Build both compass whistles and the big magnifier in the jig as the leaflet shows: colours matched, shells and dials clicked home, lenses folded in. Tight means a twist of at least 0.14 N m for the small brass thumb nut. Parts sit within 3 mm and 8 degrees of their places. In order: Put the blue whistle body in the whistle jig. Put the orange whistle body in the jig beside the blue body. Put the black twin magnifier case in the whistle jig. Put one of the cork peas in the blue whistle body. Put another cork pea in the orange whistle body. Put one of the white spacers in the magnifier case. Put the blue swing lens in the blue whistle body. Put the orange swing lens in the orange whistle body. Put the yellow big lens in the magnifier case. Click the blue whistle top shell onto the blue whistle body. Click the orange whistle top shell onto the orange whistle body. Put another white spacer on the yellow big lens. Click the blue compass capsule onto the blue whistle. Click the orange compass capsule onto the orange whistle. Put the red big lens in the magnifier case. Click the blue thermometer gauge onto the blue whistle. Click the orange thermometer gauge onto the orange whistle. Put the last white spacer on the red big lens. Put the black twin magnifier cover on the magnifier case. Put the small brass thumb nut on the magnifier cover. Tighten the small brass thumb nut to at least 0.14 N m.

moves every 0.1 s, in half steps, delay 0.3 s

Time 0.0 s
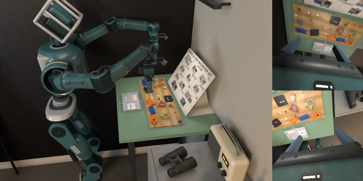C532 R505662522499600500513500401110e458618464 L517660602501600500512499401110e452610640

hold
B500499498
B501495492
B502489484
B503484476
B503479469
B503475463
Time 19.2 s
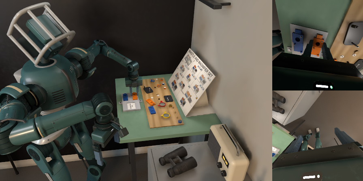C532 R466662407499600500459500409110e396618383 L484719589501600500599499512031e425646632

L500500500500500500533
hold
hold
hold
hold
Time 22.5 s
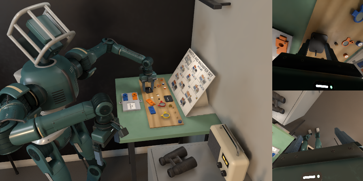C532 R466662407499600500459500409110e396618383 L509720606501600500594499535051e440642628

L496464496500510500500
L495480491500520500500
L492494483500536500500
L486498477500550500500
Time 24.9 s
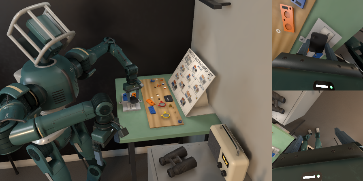C532 R466662407499600500459500409110e396618383 L482713563501600500407501463051e444640626

L495522493500514500500
L498532498500506500500
L500524500
L500510502
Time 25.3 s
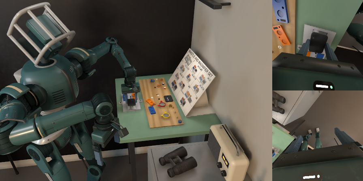C532 R466662407499600500459500409110e396618383 L480715560500600500401500488051e447640625

hold
L500500500
hold
hold
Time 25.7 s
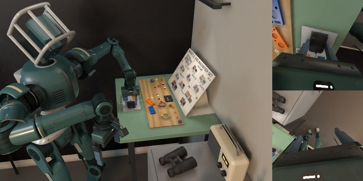C532 R466662407499600500459500409110e396618383 L480718560500600500401500488051e448640624

L500500500
L500502500
L500506500
L500506500
L500506500
L500506500
hold
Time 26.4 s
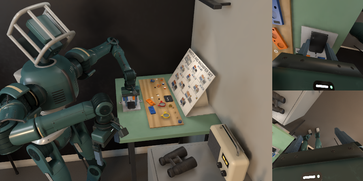C532 R466662407499600500459500409110e396618383 L480719560500600500401500488051e449640624

hold
L500502500500500500510
hold
hold
hold
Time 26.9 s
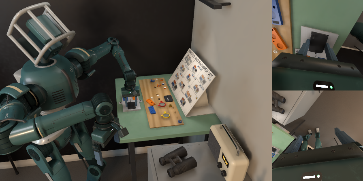C532 R466662407499600500459500409110e396618383 L480720560501600500401501488051e449640624

L498496500
L498474500
L504450500
L514448505
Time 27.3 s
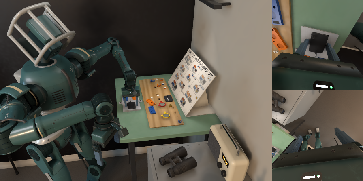C532 R466662407499600500459500409110e396618383 L480720560501600500401501488061e449640624

L529460511
L564480524
L595494535
L609500538
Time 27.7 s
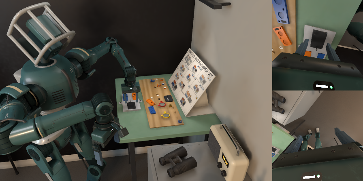C532 R466662407499600500459500409110e396618383 L482711560501600499401501488061e446640625

L613502541
L611506541
L609514540
L589528535
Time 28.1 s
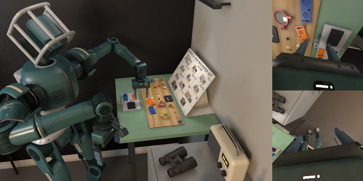C532 R466662407499600500459500409110e396618383 L502709568500600499401500488061e453639622

L564536524e539498472
L531524513
L510508503
hold
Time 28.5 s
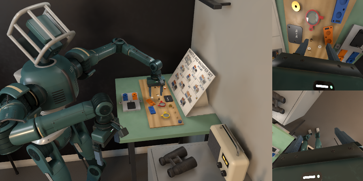C532 R467662407499600500459500409110e396617383 L523713576500600499401500488061e463639615

hold
L500508502502500500460
L500514502
L498514500
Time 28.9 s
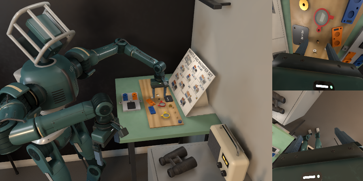C532 R466662407499600500459500409110e396617383 L526715576500600499401500488061e464639614

L498510500
L500506500
hold
hold
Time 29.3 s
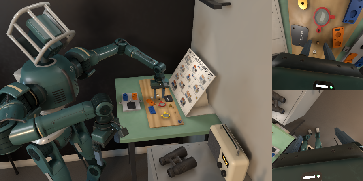C532 R466662407499600500459500409110e396617383 L526718577500600500401500488032e464639613

hold
L500500500500500498497
hold
L500500500500500500497
hold
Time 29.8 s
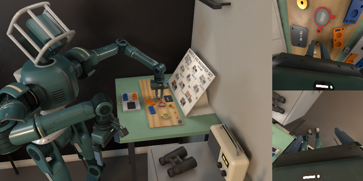C532 R466662407499600500459500409110e396617383 L526718577500600500401500488020e464639613

L500500500500500500497
hold
L500500500500500500497
hold
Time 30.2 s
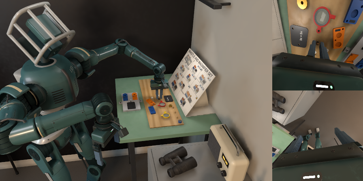C532 R466662407499600500459500409110e396617383 L526718577501600500401501488012e464639613

L500500500500500500497
hold
L498490500
L496472502
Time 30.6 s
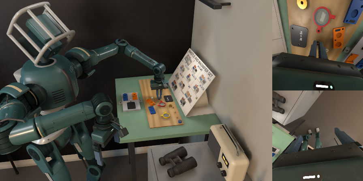C532 R466662407499600500459500409110e396617383 L526718577501600500401501488008e464639613

L473468506500504500500
L439480510500508502500
L406490517500512500500
L383496521500516500500
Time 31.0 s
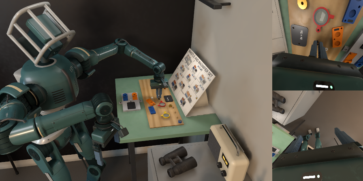C532 R466662407499600500459500409110e396617383 L525714577501600500401501489007e462639616

L375500522498516502500e393512550
L369502524498516502500e383516543
L371502524500516502500e380510535
L373500522500518502500e375504524
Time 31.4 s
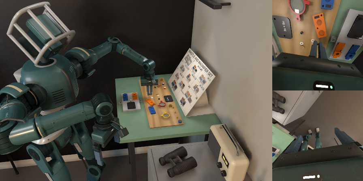C532 R466662407499600500459500409110e396618383 L503712581501600500400501499007e442640627

L394506520500516502500e390500514
L431514511500510502500
L463518507
L486510503
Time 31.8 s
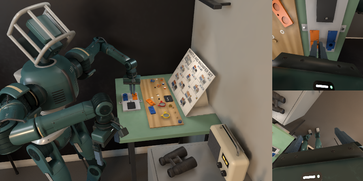C532 R466662407499600500459500409110e396618383 L476713586501600500401501511007e416641633

L498502500500500500500
hold
hold
L500502502
